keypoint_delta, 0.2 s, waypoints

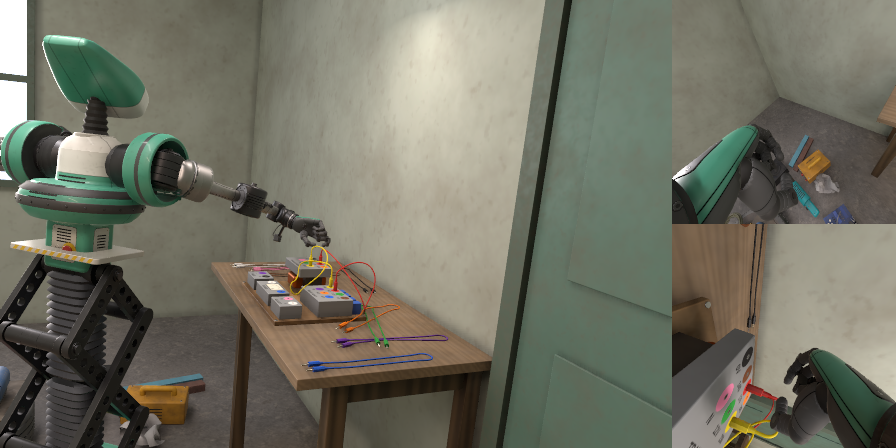R -20 383 1838, 42 41 -81, 89 -2 45, 10, tips 17 29 106, 18 65 108, 7 44 74, -10 40 66, -22 39 59. L -859 267 1988, 30 95 -2, -7 0 -100, 10, tips 18 -29 106, 18 -64 108, 6 -43 74, -10 -40 66, -21 -39 60. Base. Camera 545, 2 16 99, 100 -9 0

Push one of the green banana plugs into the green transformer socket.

R503459491497537522495540525t500500500i500501500m500500499r500500500l500500500 L500500499500499496501499505t500500500i500500500m500500500r500500499l500500500 B500500500
